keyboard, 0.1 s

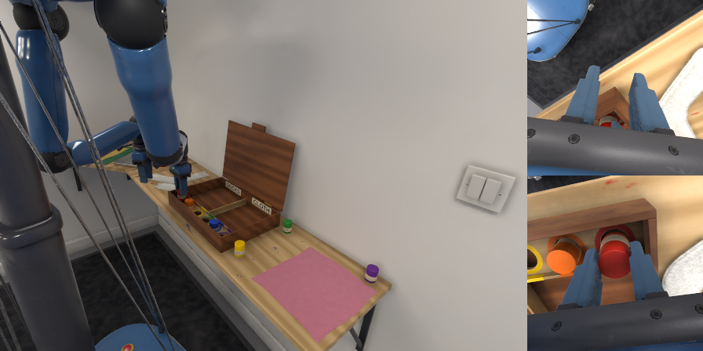R -319 554 1062, 0 100 0, -65 0 76, 33. L -458 501 1061, 0 100 0, 8 0 100, 34. Base. Camera 627, 2 40 91, 100 -5 0

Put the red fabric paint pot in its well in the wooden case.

R> f8 x8
